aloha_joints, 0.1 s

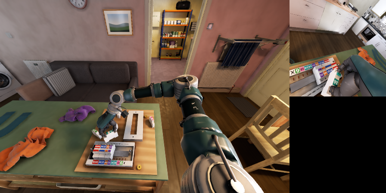R joints 90 52 -103 103 117 -51 -47, 481 -90 988, -6 1 -100, 8 100 1, 24, tips 15 19 124, 14 71 125, 7 45 63, -10 43 56, -22 41 51. Torso joints 759. Base. Camera 121 -59 1492, 61 -49 -63, -63 -78 0
[1.564, 0.914, -1.790, 1.791, 2.034, -0.890, -0.823, 0.24, 0.015, 0.019, 0.124, 0.014, 0.071, 0.125, 0.007, 0.045, 0.063, -0.010, 0.043, 0.056, -0.022, 0.041, 0.051, 0.759, 0.000, 0.000, 0.000]

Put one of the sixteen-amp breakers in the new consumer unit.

[1.561, 0.854, -1.776, 1.741, 2.143, -1.061, -1.108, 0.08, 0.017, 0.042, 0.119, 0.018, 0.048, 0.118, 0.007, 0.045, 0.063, -0.010, 0.042, 0.056, -0.021, 0.041, 0.051, 0.755, 0.000, 0.000, 0.000]
